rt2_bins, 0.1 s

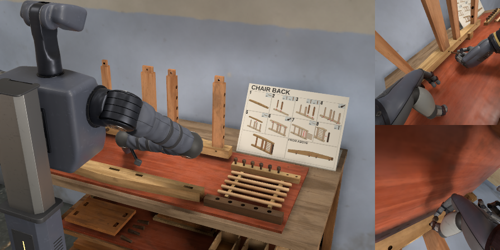R 552 4 57, 97 -17 -20, 0 77 -64, 3, tips 16 33 124, 16 58 125, 7 45 63, -10 43 56, -22 42 51. L 485 193 91, -11 -23 -97, -91 42 0, 55, tips 15 -12 125, 23 -81 126, 6 -82 126, -10 -41 66, -21 -39 60. Base. Camera -985 -917 1000, 82 38 -43, 41 -91 -1

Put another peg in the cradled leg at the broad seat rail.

0 129 128 128 128 128 128 254 128 128 128 128 128 128 128 128 128 128 128 128 128 128 128 128 128 128 128 128 128 110 128 128 128 128 128 128 128 128 128 128 128 128 128 128 128 128 128 128
